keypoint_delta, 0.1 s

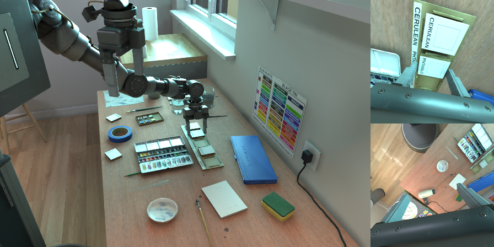R -130 259 599, 0 100 0, 30 0 95, 110. L 53 759 1133, 7 97 -23, 96 0 27, 68. Base. Camera 786, 0 53 85, 100 0 0

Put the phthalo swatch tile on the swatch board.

R501500500 L500501500508501501493501497 B500500500
